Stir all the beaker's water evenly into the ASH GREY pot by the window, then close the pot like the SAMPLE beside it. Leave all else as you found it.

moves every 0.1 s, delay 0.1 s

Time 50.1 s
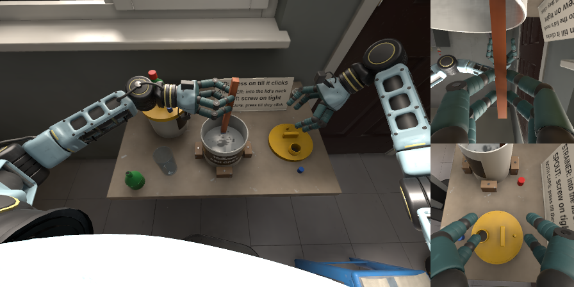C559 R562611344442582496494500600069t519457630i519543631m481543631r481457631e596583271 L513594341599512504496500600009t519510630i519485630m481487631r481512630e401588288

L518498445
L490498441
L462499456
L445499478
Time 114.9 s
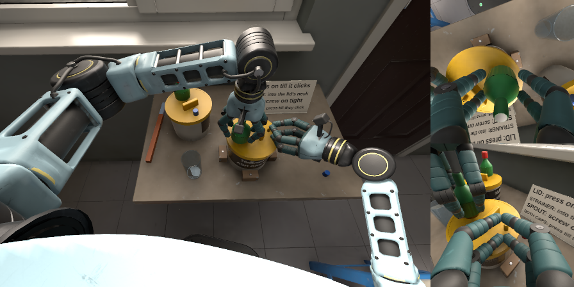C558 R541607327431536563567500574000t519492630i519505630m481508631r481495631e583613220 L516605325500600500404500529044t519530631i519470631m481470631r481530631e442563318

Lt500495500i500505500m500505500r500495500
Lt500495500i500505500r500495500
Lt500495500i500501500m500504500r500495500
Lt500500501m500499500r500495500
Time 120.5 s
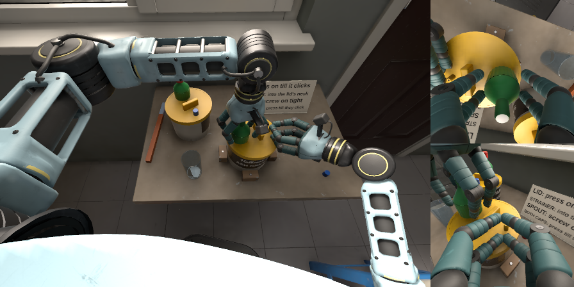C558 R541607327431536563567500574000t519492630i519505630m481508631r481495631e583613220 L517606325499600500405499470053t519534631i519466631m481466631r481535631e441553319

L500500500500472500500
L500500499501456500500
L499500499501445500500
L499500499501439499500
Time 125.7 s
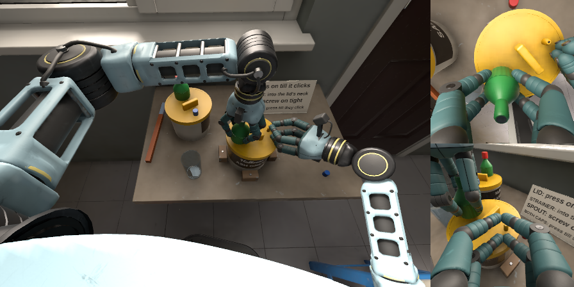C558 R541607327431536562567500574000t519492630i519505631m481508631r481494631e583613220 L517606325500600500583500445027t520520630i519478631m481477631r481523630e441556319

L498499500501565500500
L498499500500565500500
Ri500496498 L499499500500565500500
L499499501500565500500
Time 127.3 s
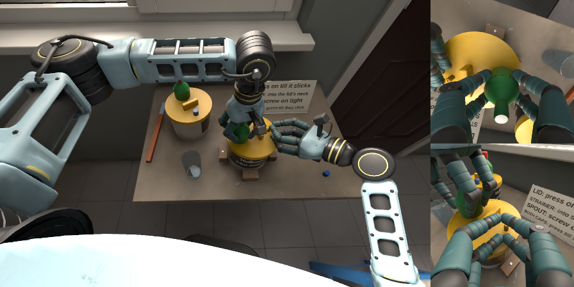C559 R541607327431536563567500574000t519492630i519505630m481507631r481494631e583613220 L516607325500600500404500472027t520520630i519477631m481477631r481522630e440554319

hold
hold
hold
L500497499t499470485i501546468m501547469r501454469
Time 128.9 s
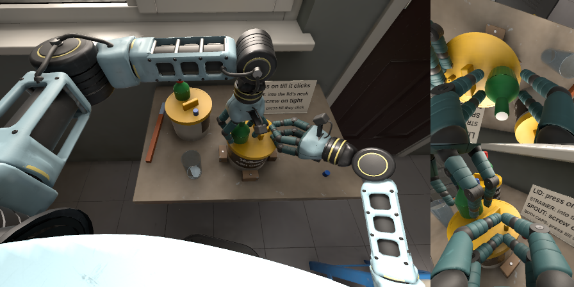C558 R541607327431536563567500574000t519492630i519505631m481508631r481495631e583613220 L516606325500600500404500472052t519534631i519466631m481466631r481534631e440553319

Rr500506497 L500500500500492500500
L500500500500479500500
L500500500500463500500
L500500500500449500500
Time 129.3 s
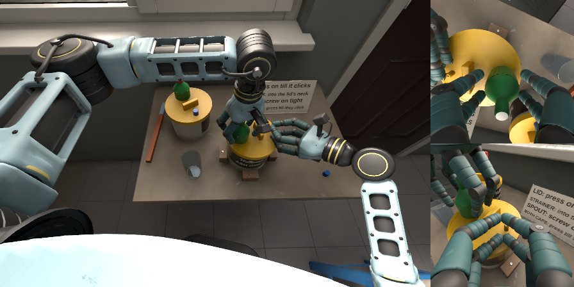C559 R541607327431536562567500574000t519492630i519505631m481508631r481495631e583613220 L516606325500600500409500459052t519534631i519466631m481466631r481534631e440553319

L500500500500441500500
L500500499500437500500
Ri500496498 L500500499500435500500
L500500499500435500500
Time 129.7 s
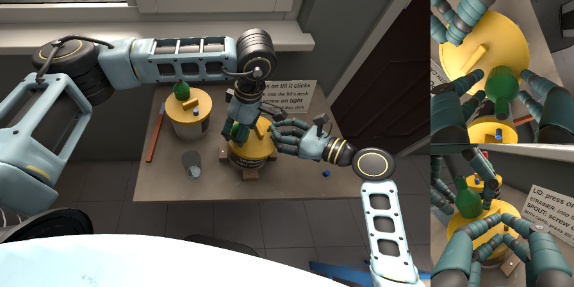C559 R541607327431536562567500574000t519492630i519505631m481508631r481494631e583613220 L516606325500600500456500410052t519534631i519466631m481466631r481534631e441554319

L500500500500435500500
L500499500500435500500
L500499500500434500500
L500500499501434500500
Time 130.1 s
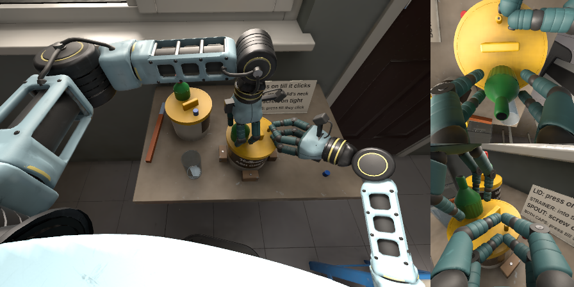C559 R541607327431536562567500574000t519492630i519505630m481508631r481494631e583613220 L517606326500600500531500405052t519534631i519466631m481466631r481534631e441555319

L499500499501439500500
L500500499500446500500
L500500500500460500500
L500500500500477500500
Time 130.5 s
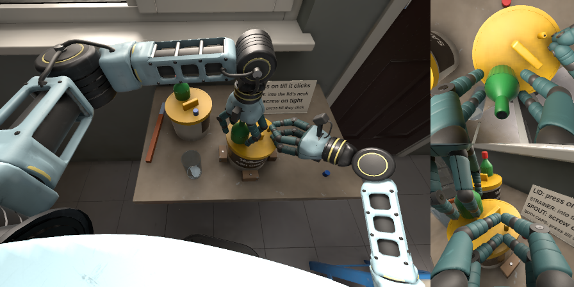C559 R541607327431536563567500574000t519492630i519505630m481508631r481494631e583613220 L516606325500600500585500448052t519534631i519466631m481466631r481534631e441556319

Rr500505498
hold
hold
hold
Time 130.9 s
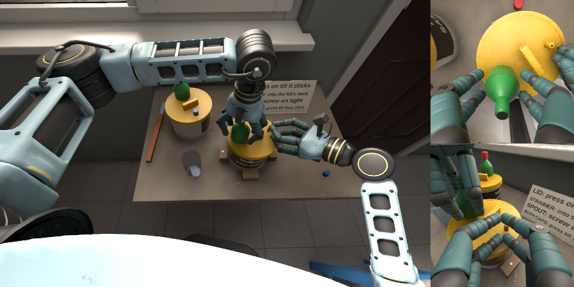C559 R541607327431536563567500574000t519492630i519505630m481508631r481494631e583613220 L516606326500600500592500460052t519534631i519466631m481466631r481534631e441556319

hold
hold
L500501499
hold
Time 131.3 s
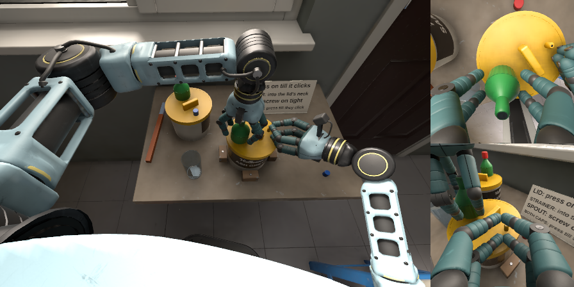C559 R541607327431536562567500574000t519492630i519505630m481508631r481494631e583613220 L516606326500600500591500460052t519534631i519466631m481466631r481534631e441556319

hold
hold
L500500500t500495500i500505500m500505500r500495500
L500501501
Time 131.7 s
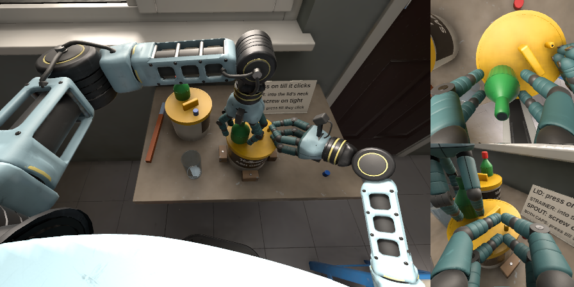C559 R541607327431536562567500574000t519492630i519505630m481508631r481494631e583613220 L516606325500600500591500459051t519533631i519466631m481466631r481533631e441556319

Lt500495500i500505500m500505500r500495500
Lt500495500i500505500m500505500r500495500
Lt500495500i500505500m500505500r500495500
Lt500495500i500505500m500505500r500495500
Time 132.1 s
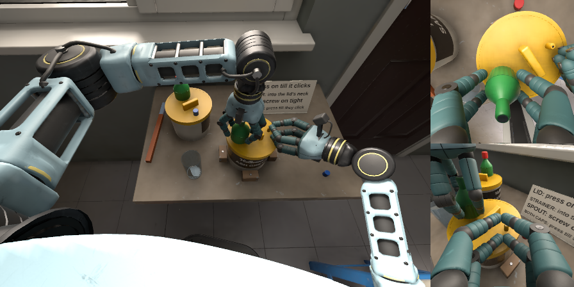C559 R541607327431536562567500574000t519492630i519505630m481508631r481494631e583613220 L516607326500600500591500459040t519527631i519472631m481472631r481528631e441556319

Ri500497498 Lt500498500i500505500m500505500r500495500
L500499500500502500500t500501500i500505500m500505500r500500501
L500499500500511500500t500493498i500509498m500509498r500491498
Ri500497499 L500500500500523500500t500479493i500528489m500528489r500470488
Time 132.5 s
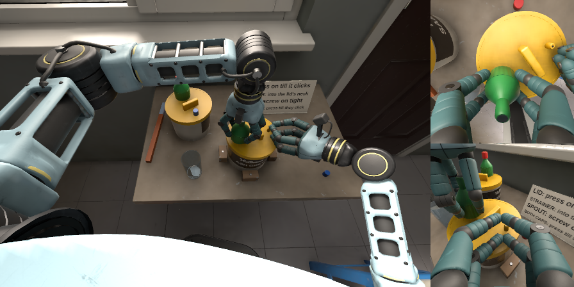C559 R541607327431536563567500574000t519492630i519505630m481508631r481494631e583613220 L516607326500600500591500458034t519526631i519476631m481475631r481526632e441556319

L500500499500536500500t500468485i500543475m500543475r500454473
L500500499500546500500t499466482i500546469m500547469r500452468
L500499500500551500500t499468483
L499499500500552500500i500546469m500546469
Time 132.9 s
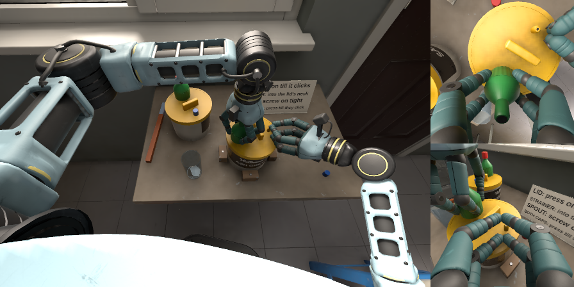C559 R541607327431536562567500574000t519492630i519505630m481507631r481494631e583613220 L516607326500600500559500419028t520521630i519478631m481477631r481523631e441556319

L499499500500547500500
L499499500500540500500
L500499499500526500500
hold
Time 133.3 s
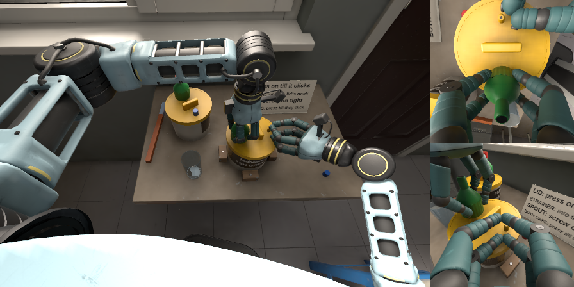C559 R541607327431536562567500574000t519492630i519505630m481507631r481494631e583613220 L516607326500600500518500402028t520521630i519478631m481478631r481523631e440555319

hold
hold
Ri500496499
hold
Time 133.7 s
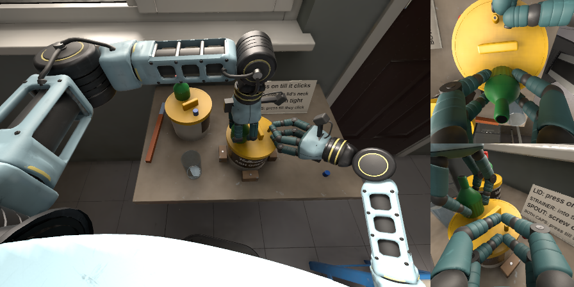C559 R541607327431536562567500574000t519492630i519505630m481507631r481494631e583613220 L516607326500600501513501401028t520521629i519477631m481478630r481523631e441555319

L500499498499505500500
L500499498499510500500
L500499498499514500500
L500499497500516500500t497470485i501546468m501545469r501454468
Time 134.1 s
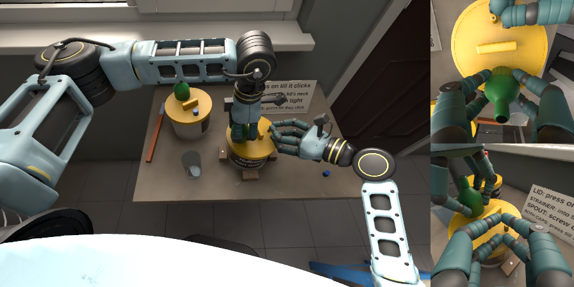C559 R541607326431537562567500574000t519492630i519505631m481507631r481494631e583613220 L516607326499600500508500400027t521520629i519477631m481478630r481523631e441555319

L500499497500514499500
hold
L499499496499506500500
hold
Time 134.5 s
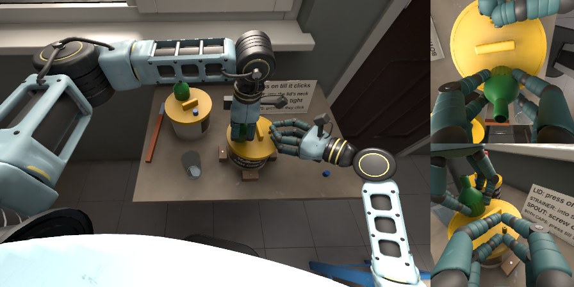C559 R541607326431537562567500574000t519492630i519505631m481507630r481494631e583613220 L516607326500600501497501400028t521520629i519476631m481478631r481522630e440555318

Li501548468m501545469r501455470
hold
Rm500498499 Lt498478490i501539479m501537479r501463480
Rt500497500i500503499m500502499r500500499 Lt499492498i500515496m500514496r500486496
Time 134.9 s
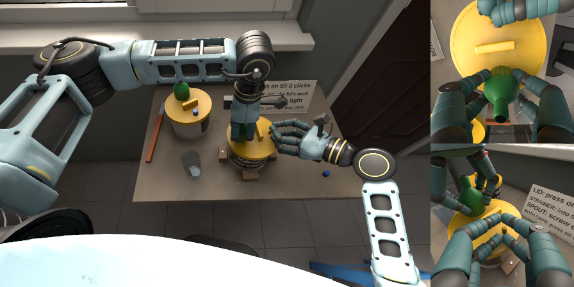C559 R541607326431537562567500574000t519492630i519505631m481507630r481494631e583613220 L516607326500600501496501400028t521520629i519476631m481478631r481522630e440555318

Rt500488501i500513501m500511501r500490500 Lt500501500i500499500m500499500r500501500
Rt500484501i500519501m500517501r500483500 L500499496t500503500i500497500m500497500r500503500
Rt500487501i500517501m500517501r500482501 Lt499505500i500497500m500496500r500505500
Rt500493500i500510500m500517501r500482501 Lt499512501i500493500m500491500r500511501
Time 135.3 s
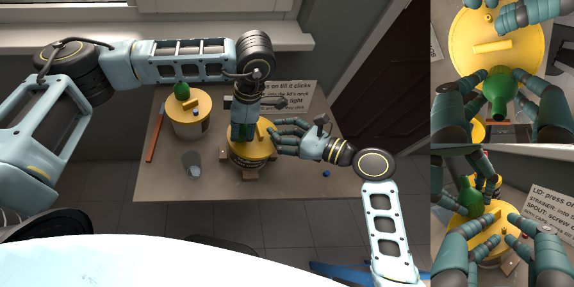C559 R541607327431537562567500574022t519479631i519518632m481513630r481488630e583613220 L516607326500600500494500400035t521522630i519471631m481473631r481524630e440555319

Rt500498500m500515502r500484502 Lt498511501i500493499m500491499
R500503500i500501500m500513502r500487501 Li500493499m500492499
Rr500489501 Li500499500m500497500r500503500
Rt500501500m500513502r500491501 Lm500500501
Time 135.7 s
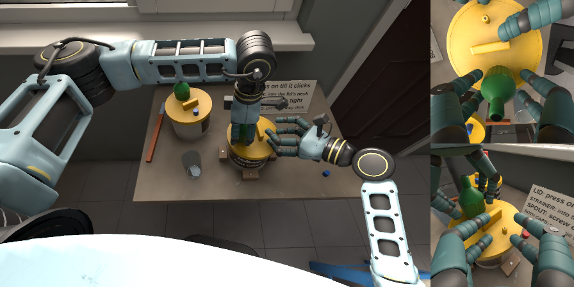C558 R541607327431536562567500574033t519475631i519524631m481520630r481476630e583613221 L516607326500600500494500400054t519533631i519464631m481464630r481533631e441555319

R501502500i500499500 L500499500m500502501
R501497500t500501500m500514503r500495502 L500493500i500502500
R502492500 L500486500i500501500m500501500
R508486497498502499500m500513503r500501501 L500476499
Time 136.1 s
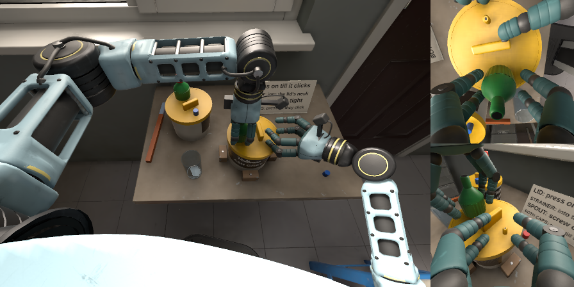C559 R541607327431537562567500574031t519476631i519524631m481525631r481470631e583613220 L516605326500600500494500400052t519534631i519465631m481466631r481534631e441554319

R515484491496504497500m500499500r500506500 L501468499
R527491483493507495500m500493499r500507499 L506463498499497498500
R538502477490510494500m500491499 L514465499499494497500
R546512474488513492500m500494499e511491472 L527482505497488494500
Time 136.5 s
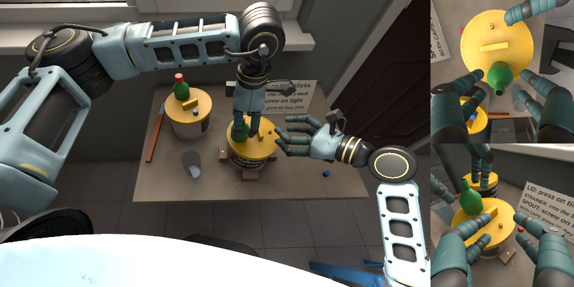C559 R547603323436543564571501570031t519477631i519524631m481528632r481475632e586611219 L518595326501600499495500400052t519534631i519466631m481466631r481534631e441550319

R549518474487514491500 L538501513496484492500
R549523477486514491500 L544516524496481491500
R546525482486515491500 L545523533496481491500
R541528491486515490500m500499500 L543527539496481491500
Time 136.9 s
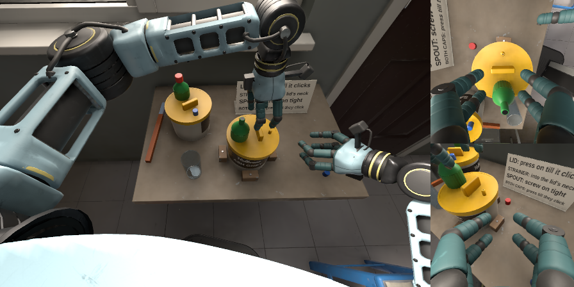C559 R564610315451558565582504558031t519477631i519524631m481524631r481476631e590608210 L531595331509599496513494401052t519534631i519466631m481466631r481534631e449550319

R536528498486515490500 L539530543497482490500
R534527502486515490500 L534533545497482490500
R533525501486514491500 L527537546498482490500
R531525498488513492500 L515545541498483491500
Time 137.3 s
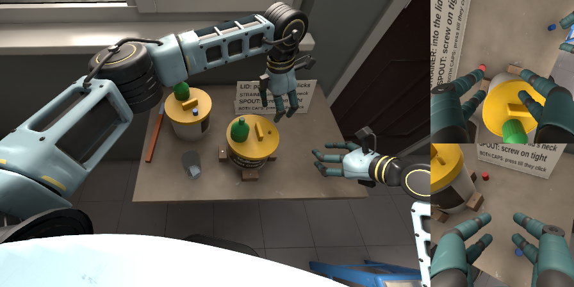C559 R577620314469573561591503542031t519477631i519524631m481523631r481476631e592606208 L544605345521598493533486407052t519534631i519466631m481466631r481534631e463554315

R526525496490510493500 L502552534499485492500
R517523496494507495500 L490555522499488494500
R509519497 L483552513500492496500
R503511498 L484542506
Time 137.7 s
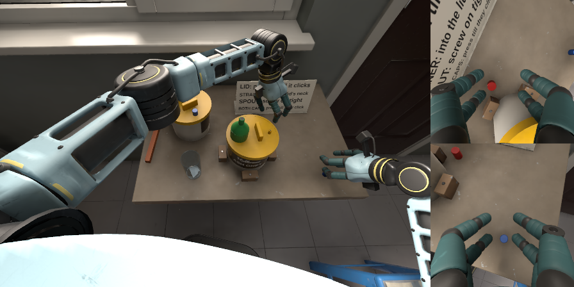C559 R586629313481581556595500531031t519477631i519524631m481523631r481476631e594605209 L546622356530595494547480414052t519534631i519466631m481466631r481534631e470561312

R500505499499500499500 L490529501501498499500
L495516499
hold
hold
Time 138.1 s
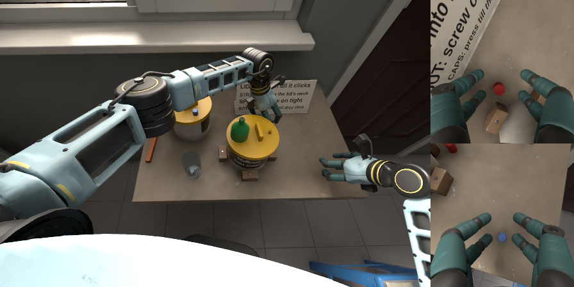C559 R587631313482582555595500531031t519477631i519524631m481523631r481476631e594605209 L543632357531595495549480415052t519534631i519466631m481466631r481534631e467567311

hold
hold
hold
hold
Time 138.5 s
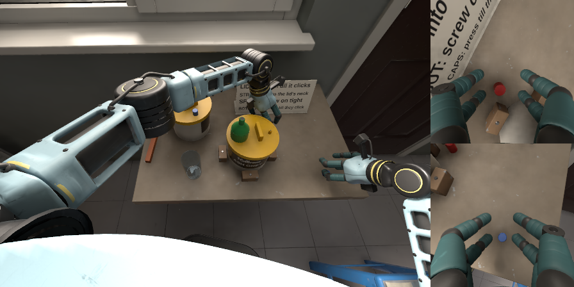C559 R587631313482582555595500531031t519477631i519524631m481523631r481476631e594605209 L543632357531595495549480415052t519534631i519466631m481466631r481534631e467567311

L498498499
hold
hold
hold
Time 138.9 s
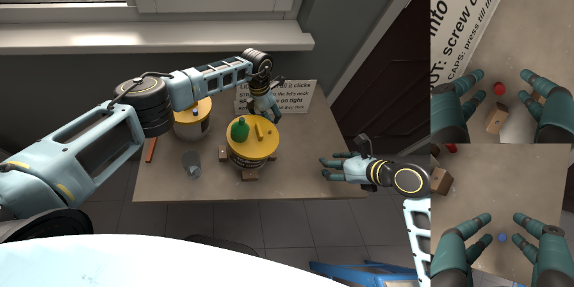C559 R587631313482582555595500531031t519477631i519524631m481523631r481476631e594605209 L542632357531595495549480415052t519534631i519466631m481466631r481534631e466567312

L498501499t499495501i500505500m500505500r500495500
L498503498
L498506498t500495500i500505500m500505500r500495500
L498509499t500496500i500505500m500505500r500495500
